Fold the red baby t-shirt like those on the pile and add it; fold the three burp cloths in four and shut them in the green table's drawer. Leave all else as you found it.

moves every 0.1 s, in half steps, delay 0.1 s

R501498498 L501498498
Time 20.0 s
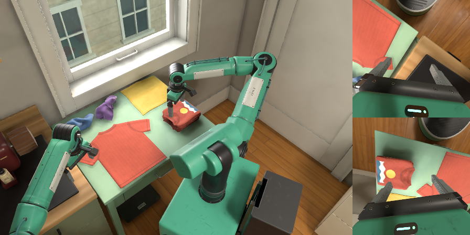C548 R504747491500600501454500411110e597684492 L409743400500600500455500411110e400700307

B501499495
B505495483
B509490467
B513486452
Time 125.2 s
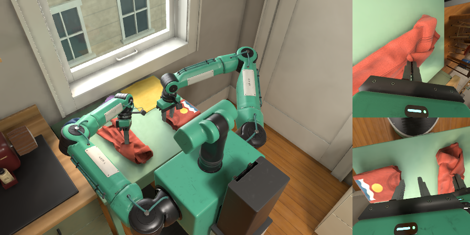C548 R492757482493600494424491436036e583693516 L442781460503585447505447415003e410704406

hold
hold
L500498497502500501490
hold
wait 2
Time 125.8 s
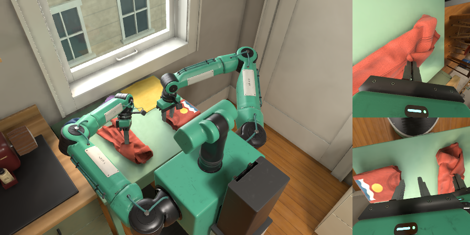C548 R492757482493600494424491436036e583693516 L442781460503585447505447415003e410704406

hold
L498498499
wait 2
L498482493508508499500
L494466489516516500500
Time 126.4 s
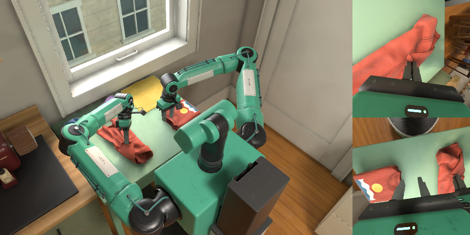C548 R492757482493600494424491436036e583693516 L442781460502585448504448415003e410704406

L492458485518518500500
L492462485518518500500
L490466487517520499500
L490468487514520499500
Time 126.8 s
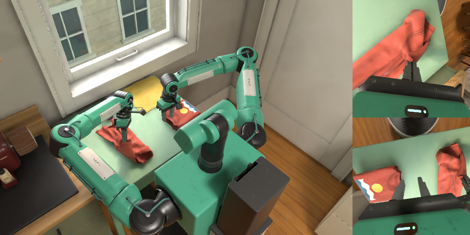C548 R492757482493600494424491436036e583693516 L440773458496592460492460409003e405697399

L490474484514522499500
L489478482514522496500e480480465
L489484482512522495500
L487490481512524495500
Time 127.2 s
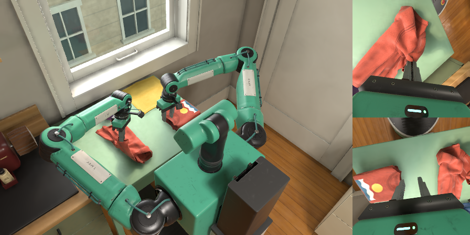C548 R492757482493600494424491436036e583693516 L438768455492595471476470408003e401692391

L486494480511526494500
L484498478509528492500
L481500476509530492500
L480500475509530492500
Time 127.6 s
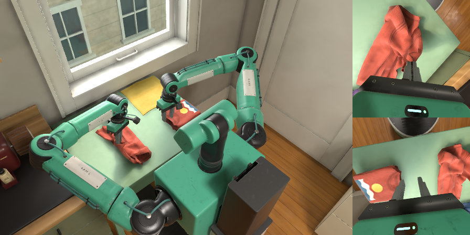C548 R492757482493600494424491436036e583693516 L435767451492598480456479413003e396691383

L478500473509532492500
L478502473509532492500
L478504473511532491500
L477504472511534491500e479512448
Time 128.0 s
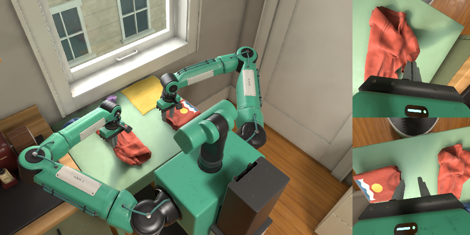C548 R492757482493600494424491436036e583693516 L430768445494599490436488424003e390694372

L477504472509532492500
L478504476508530494500
L480504477508528494500
L483506480507526495500
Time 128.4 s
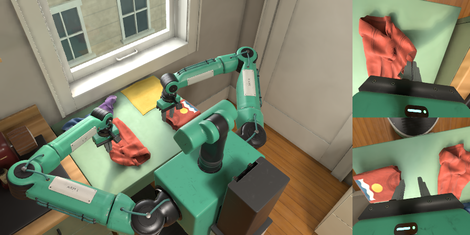C548 R492757482493600494424491436036e583693516 L425769440498600497419497442003e386696360

L483508483507526495500
L483510486505524497500
L486514485504522495500
L488518487501522496500
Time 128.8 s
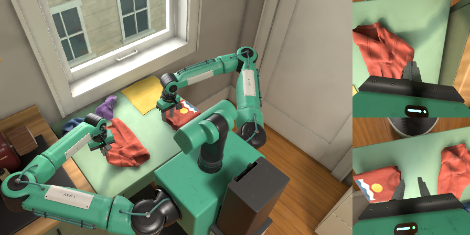C548 R492757482493600494424491436036e583693516 L421771437502600502409502458003e384700352

L486522488500520497500
L488524490501520498500
L491528489501520498500e498510493
L492526491500518497500e498510496
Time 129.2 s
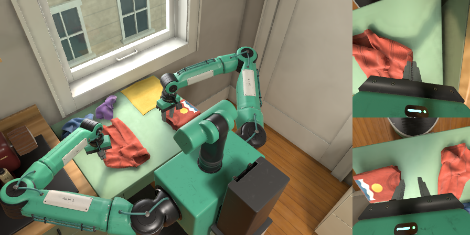C548 R492757482493600494424491436036e583693516 L418777434504600502404505473003e382704348

L495514493
hold
hold
hold
hold
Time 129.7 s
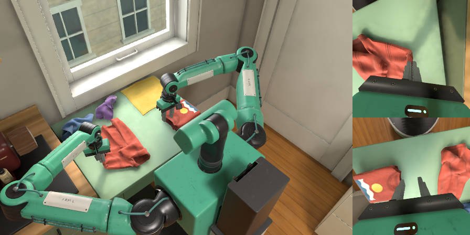C548 R492757482493600494424491436036e583693516 L417779433505600501403505478003e382705347

hold
L503498500
hold
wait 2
R482500484504500501500 L498502499494502495500
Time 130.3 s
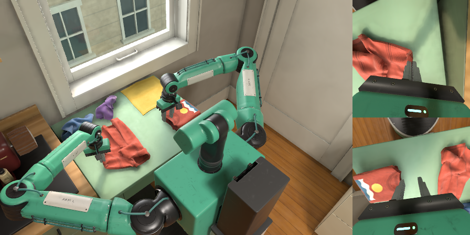C548 R492757482493600494424491436036e583693516 L417779433505600501403505478003e382705347

R462502467507500501503 L498504499489502491500
R453504460507500501500 L495506496488500487500
R455504464507500501500 L495506496488500487500
R456504465509500502500e433484492 L498506496489500488500
